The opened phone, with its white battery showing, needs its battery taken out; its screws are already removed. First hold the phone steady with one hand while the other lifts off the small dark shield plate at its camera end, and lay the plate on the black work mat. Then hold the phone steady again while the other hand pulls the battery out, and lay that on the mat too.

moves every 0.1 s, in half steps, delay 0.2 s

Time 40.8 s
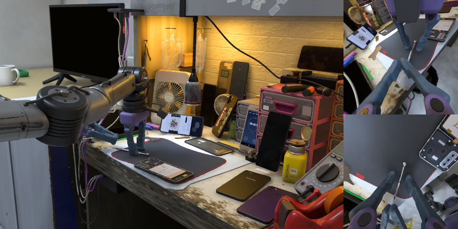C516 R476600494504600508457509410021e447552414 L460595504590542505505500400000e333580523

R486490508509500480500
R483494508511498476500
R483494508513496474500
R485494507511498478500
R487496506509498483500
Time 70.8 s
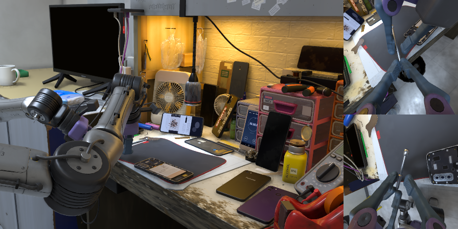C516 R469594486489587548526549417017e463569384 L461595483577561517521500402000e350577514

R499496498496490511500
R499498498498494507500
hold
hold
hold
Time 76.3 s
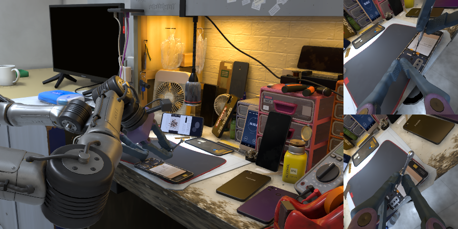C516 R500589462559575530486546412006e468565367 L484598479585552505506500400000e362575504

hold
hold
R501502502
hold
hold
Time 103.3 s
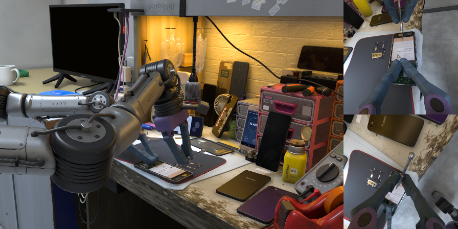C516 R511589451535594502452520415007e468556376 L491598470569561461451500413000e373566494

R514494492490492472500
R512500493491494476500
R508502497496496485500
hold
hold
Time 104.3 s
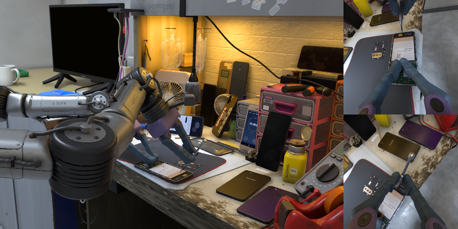C516 R514587449561579498466524409007e469556372 L491598470569561461451500413000e373566494

R503502500
hold
hold
hold
R503508498
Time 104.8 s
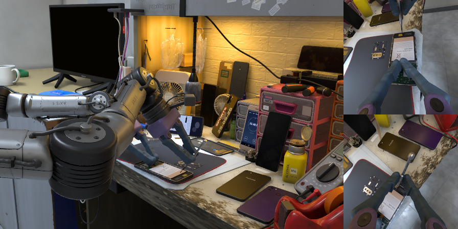C516 R515587449561579498466524409007e469556372 L491598470569561461451500413000e373566494

R503512498502502499500
R503510498
R500508500
R498506501
R498506504
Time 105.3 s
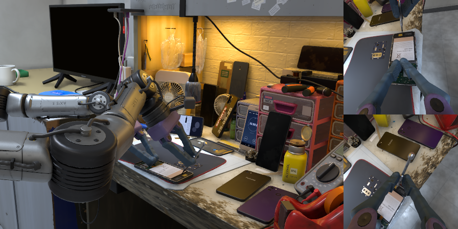C516 R515588448561579498465525410007e469557371 L491598470569561461451500413000e373566494

R498506504
R498506504
hold
hold
R500504500
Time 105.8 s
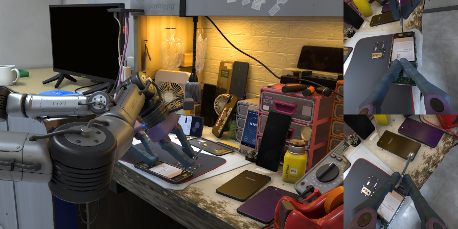C516 R514589449561579498465525410007e469558372 L491598470569561461451500413000e373566494

hold
hold
R500506500504500505500
R502510499507500509500
R506516498514500517500e502504480
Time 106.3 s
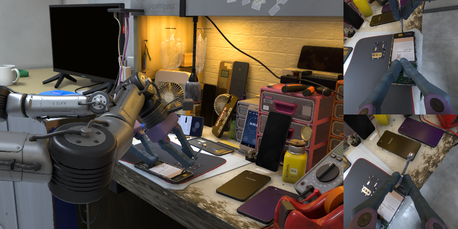C516 R514589449562579498465526410007e469558371 L491598470569561461451500413000e373566494

R508520497520500525500e503504472
R506522495522500528500
R506522495524502530500
R505522496522502531500
R504522499519502531500
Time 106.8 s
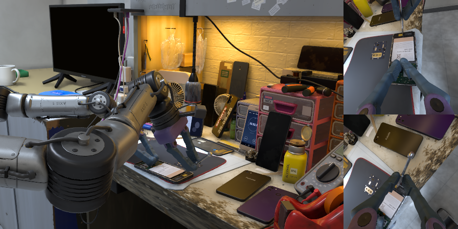C516 R516592447547587511460532414007e470559366 L491598470569561461451500413000e373566494

R503522500519502531500
R500522500519502533500
R500522500519502533500
R500520503516502530500
R498512504509500518500
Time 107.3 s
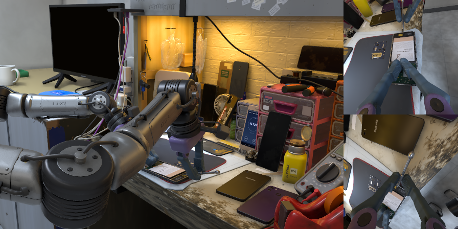C516 R518596446524594526449535422007e470562362 L491598470569561461451500413000e373566494

R498504504503500508500
R497502505
hold
hold
R498502504501500507500
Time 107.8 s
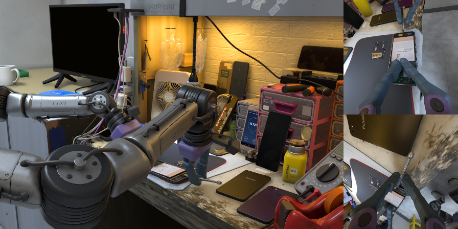C516 R518599445507594535441532426007e469564362 L491598470569561461451500413000e373566494

R497504502500500513500
R498500504500502516500
R498496504499502518500
R498494504500500523500
R498494504502500529500
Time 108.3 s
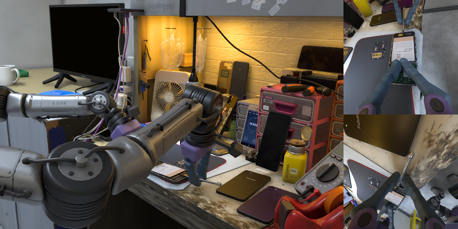C516 R518599445500594534438527426007e469563365 L491598470569561461451500413000e373566494

R497494505505500532500
R495496507504500530500
R494498505501498520500
R491500502500498510500
R490504500499500506500
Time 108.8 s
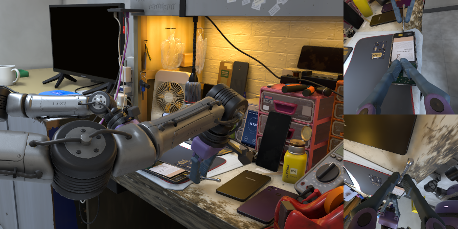C516 R517598446477590536433512427007e468558376 L491598470569561461451500413000e372566494

R491504502499500506500
R492504503
R494504505500498503500
hold
hold
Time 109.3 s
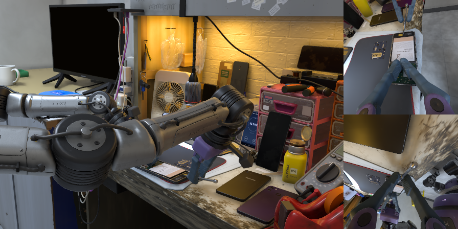C516 R516597445472589535432507427007e468557378 L491598470569561461451500413000e373566494

hold
R498502507496502495500
R499502508493506488500
R499504506492508486500
R499504506492510486500
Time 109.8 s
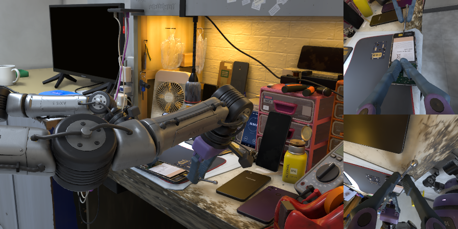C516 R516597445473590534432507427006e468557378 L491598470569561461451500413000e372566494

R501502507488506479500
R502498509483504472500
R501496507482502468500
R498494507482502468500
R498494507482500468500e502490493
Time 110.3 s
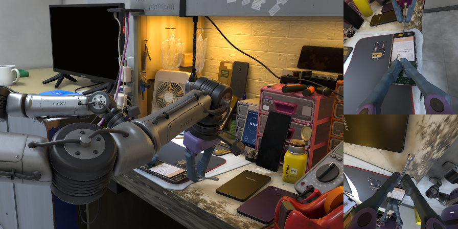C516 R517597445493597525429513431006e469559373 L491598470569561461451500413000e373566494

R498492507482500468500
R496490508482500468500
R496492508482498471500
R495492509482498471500
R495492509482498468500
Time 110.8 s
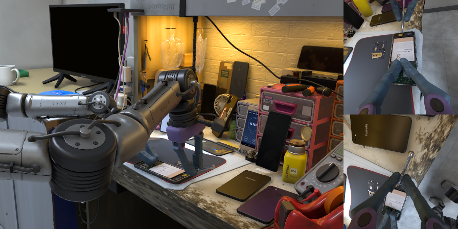C516 R516594446524597507434522428006e469557371 L491598470569561461451500413000e373566494

R493492508482496468500
R493494508482496471500
R493498511482496471500
R495496509482496471500
R498498507489496483500
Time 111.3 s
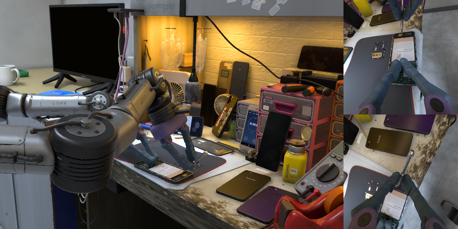C516 R514591448552585492444527422006e469555375 L491598470569561461451500413000e373566494

hold
R501504502500500500500
hold
hold
R501504502491496507500
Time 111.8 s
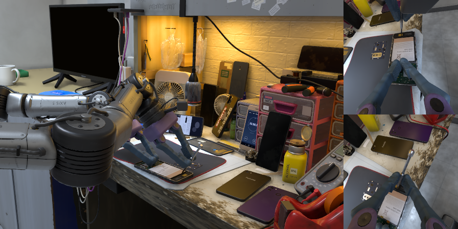C516 R513590449563576487449527418006e468555378 L491598470569561461451500413000e373566494

R501504502482492517500
R500506500490494516500
R500510497500500513500
R503514495509504518500
R507518492514506527500
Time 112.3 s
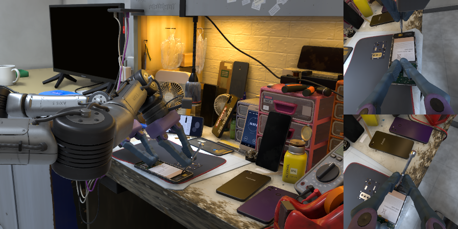C516 R513590449558580483450518415006e467553380 L491598470569561461451500413000e373566494

R508520491518506532500
R507520492519506531500
R505522493518506532500
R505522493516504533500
R505522496515504532500
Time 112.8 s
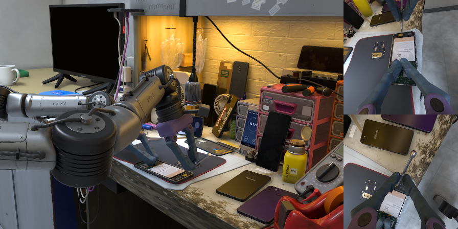C516 R515592448537593493442518421006e468555377 L491598470569561461451500413000e373566494

R502522496515504532500
R500522497516504533500
R500522497516502533500
R500520500515502534500
R498520501515502534500
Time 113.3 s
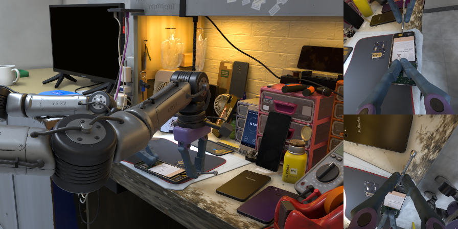C516 R517596446507599508433511426006e468556377 L491598470569561461451500413000e372566494

R500516503516500530500
R498514504517498528500
R497506502515498522500
R497498502512500516500
R498492507513500510500
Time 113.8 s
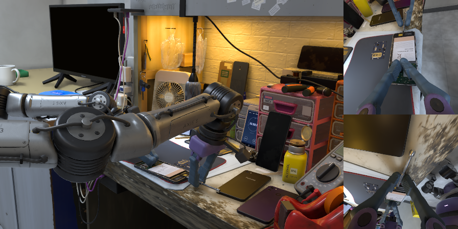C516 R517601445477595523431501428006e466555384 L491598470569561461451500413000e372566494

R498490507515500506500
R495490507517500502500
R495490507518502501500
R495490507518502501500
R497492505518502501500
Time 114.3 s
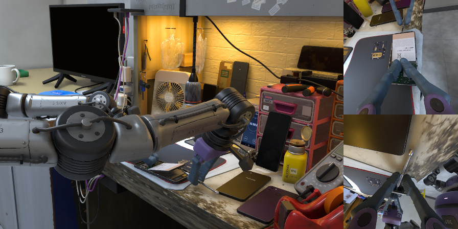C516 R516599446470589534430504428006e467556382 L491598470569561461451500413000e372566494

R497496502513502500500e506514469
R500500500
hold
hold
R504496499491498489500
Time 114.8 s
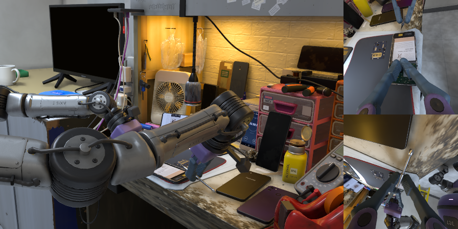C516 R515597447471583547429514431006e468561373 L491598470569561461451500413000e373566494

R508490497483498475500
R508486497479498468500
R508488497481498469500
R507488499481498469500
R506488501479498471500
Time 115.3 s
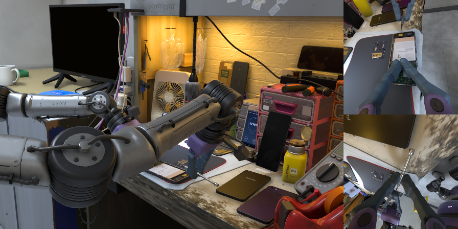C516 R516595447484591538432518428006e469560371 L491598470569561461451500413000e373566494

R503488500479498471500
R503490500481498469500
R503490500482498471500
R500492503480498472500
R497494502479498471500
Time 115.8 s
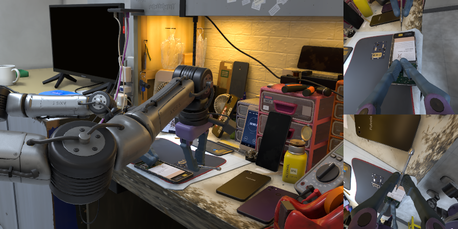C516 R517591447511597520440523423006e469557370 L491598470569561461451500413000e373566494

R497494502481496469500
R498494504481496469500
R497496505479498471500e499488511
R494498505480498472500
R494498505482498471500
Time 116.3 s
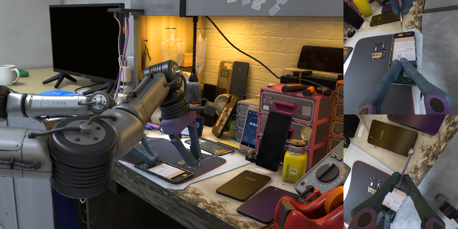C516 R516588447539592503449524417006e469555372 L491598470569561461451500413000e373566494

R495500507481498469500
R493502508480498472500
R495500504489500483500
R498500501496500495500
hold
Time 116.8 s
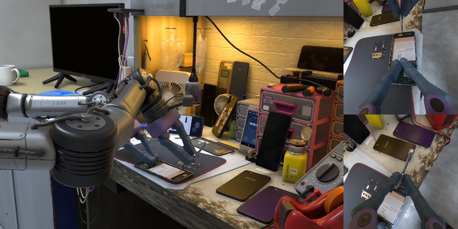C516 R514588449563577488457522412006e469554376 L491598470569561461451500413000e373566494

hold
hold
R502508499502500499500
R502512499
R502514499
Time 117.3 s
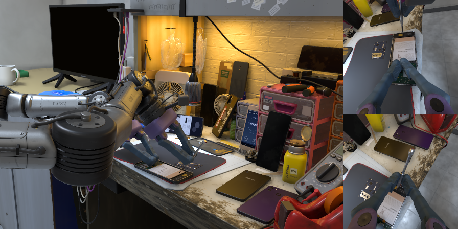C516 R514587449565575487458521412006e468554377 L491598470569561461451500413000e373566494

R500510503500502500500
R498510504
R498510504
R501508502504500505500
R502510499507502512500
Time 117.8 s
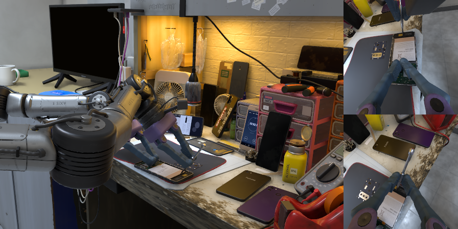C516 R514590449566574487457522413006e468555377 L491598470569561461451500413000e373566494

R505514496512506521500
R506516495514510530500
R506518495513510533500
R505518496513510533500
R505518496515508534500
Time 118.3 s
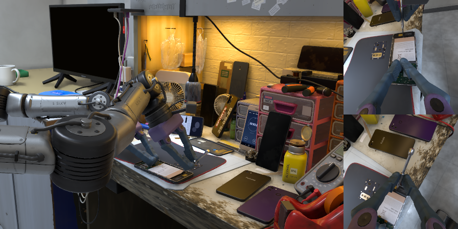C516 R515591448553584490450522417006e469556376 L491598470569561461451500413000e373566494

R503518498515508534500
R503518498513506533500
R502518499513506533500
R500518500515506534500
R500518500515504534500
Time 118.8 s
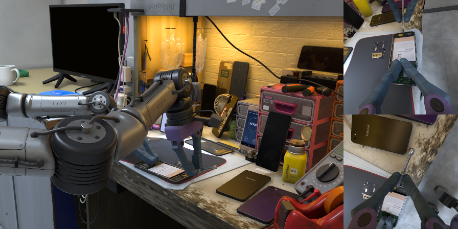C516 R516595446523597500437515424006e468556376 L491598470569561461451500413000e373566494

R500518503515502534500
R500516503515502532500
R500516503516500530500
R498512504519500531500
R497504505524500527500
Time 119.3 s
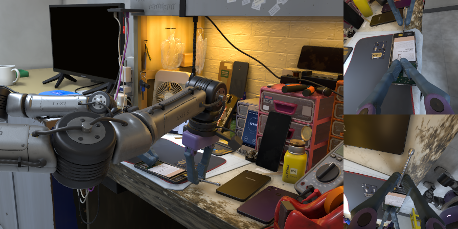C516 R517599445494599512431504428006e467556381 L491598470569561461451500413000e373566494

R495498507527500522500
R495496509525500516500
R495494509525500508500
R493494511524502504500
R492494509521502504500
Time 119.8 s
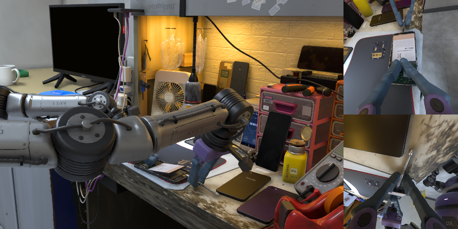C516 R516600446471590532430503429006e466555383 L491598470569561461451500413000e372566494

R493496508514500504500
hold
hold
L499506498
L499500498501502502500
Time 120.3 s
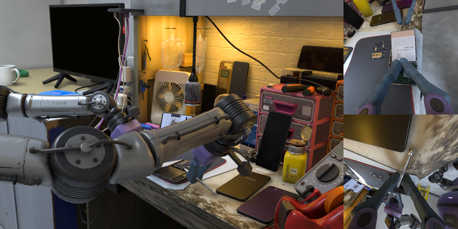C516 R515598447468582547429512431006e467561376 L491598470569561461451500413000e373566494

L498492497499506498500
L498486497496510495500
L499490498496508495500
R500502500 L500496500
hold
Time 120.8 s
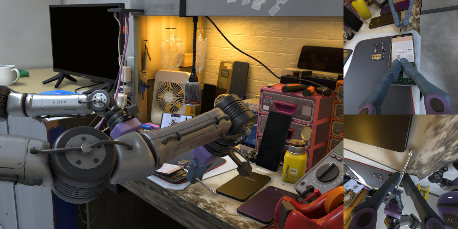C516 R515598447468582547429512430006e467561376 L490597470568560458447500415000e372566495

hold
L502500499499502498540
L502500496498506497540
L502500493498508497540
L502500496498508497540
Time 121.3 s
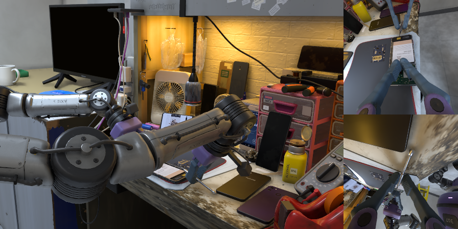C516 R515598447468582547429512430006e467561376 L490596470568558456445500416000e372566494

L502500496496508495540
L503500495498506497500
L510500490499504498500
L517500486
L519502485
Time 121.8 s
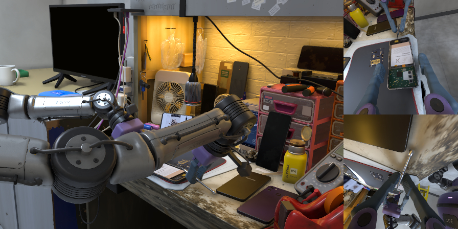C516 R515598447468582547429512430006e467561376 L491596468566555449440500420081e374567491

L518502483
L517504486
L514506489
L507504492
hold
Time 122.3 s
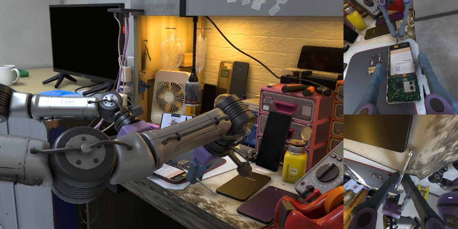C516 R515598447468582547429512430006e467561376 L495597464566554448439500421081e379562482

hold
R504494499494498487500 L498500504496500495487
R509488498489498470500e508502468 L497498505494500492500
R506484498485496466500e507498464 L497496505495500494500
R505484496485496466500 L499498498
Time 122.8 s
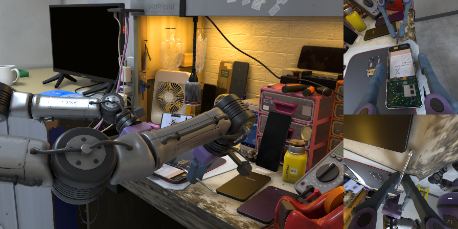C516 R516598447471584545430513430006e468561375 L496597463567553448439500421081e380562481

R506484501485496466500
R504484499485496466500
R503484500485496466500
R501486502485496466500 L500500500
R501488502485496466500
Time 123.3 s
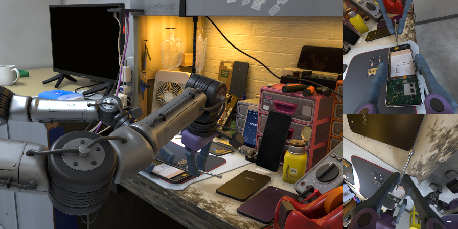C516 R517594447500595532439526425006e469560368 L496597464568550447439500421068e378565483

R498488501485494466500
R497488502485494466500 L500502500
R497490502485496466500 L500504500
R496494501487496467500 L500506500
R494494502487496467500 L500508500
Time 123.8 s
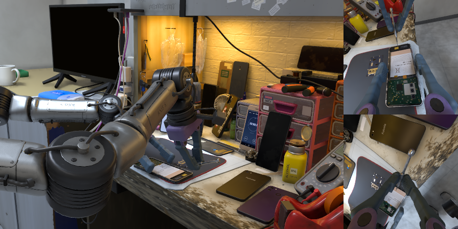C516 R517590447531593520453533418006e470559365 L496597464568550447439500421068e379565483

R494496505485496466500 L502510499
R492496506485496466500 L502512499
R491498505485496466500
R491500505487496467500
R495502504492498481500
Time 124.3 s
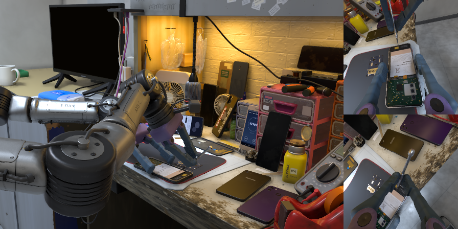C516 R515588448559580510468535412006e470559365 L496597464569550447439501421067e379565482

hold
hold
hold
hold
R500504500498498501500
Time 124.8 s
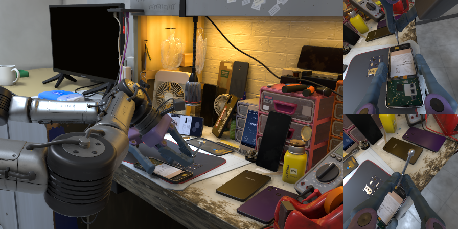C516 R514588449571570506475534409006e470560366 L496597464569550447439501421068e379565482

R498506501498498504500
R500508503
R500508503500498503500
R497508502
R497510502501500502500
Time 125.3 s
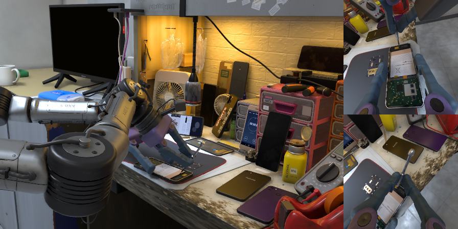C516 R513589449570571506475533409006e470560366 L496597464569550447439501421068e379565482

R501510502505502506500
R503510498508504514500
R505512496510510523500
R506514495511514530500
R505516496511514533500
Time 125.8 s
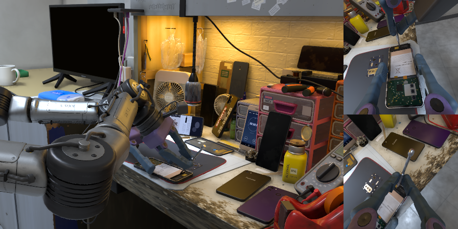C516 R513590449567574508473534410006e470561365 L496597464569550447439501421068e379565482

R505516496509514534500
R503516498509512534500
R503516498509512534500
R502516499507510535500
R502516499507510535500
